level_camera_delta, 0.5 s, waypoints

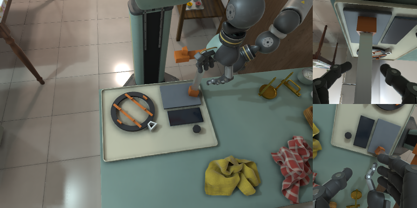R 199 508 401, -2 100 4, -51 -4 86, 43, tips 0 -31 145, 23 30 147, 0 29 147, -23 29 147. L 236 652 508, -74 66 -12, 16 0 -99, 50, tips 0 37 145, 23 -102 130, 0 -31 147, -23 -102 130. Base. Camera 806, 3 87 49, 100 -4 0

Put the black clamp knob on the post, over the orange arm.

R514608429498430497501t500500500i500500500m500501500r500500500 L499500500500500500494t500495500i500498498m500501500r500498498 B500500500
